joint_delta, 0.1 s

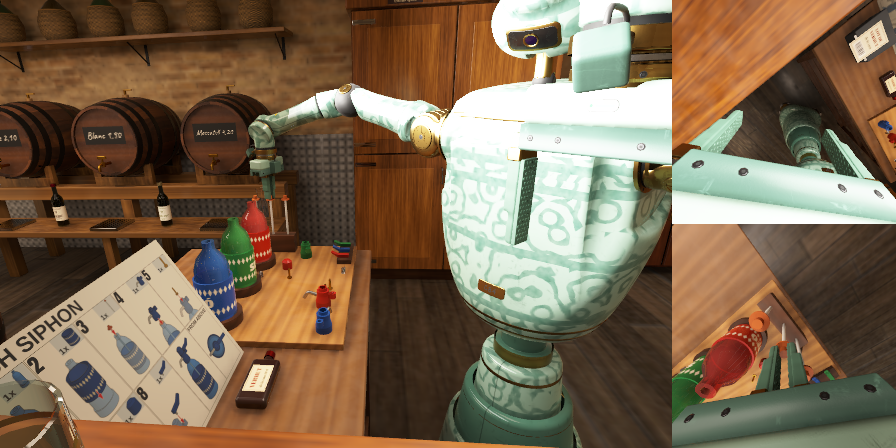R joints 2 107 -33 58 -78 84 -2, 273 -750 214, 0 0 -100, -90 -43 0, 11. L joints 134 48 -110 94 157 -122 85, 464 282 409, 0 0 -100, 0 -100 0, 110. Torso joints 367. Base. Camera 775 401 531, -52 -79 -33, -83 56 -4

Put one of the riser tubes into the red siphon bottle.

R512527490503509523486498 L500501500500500500500500
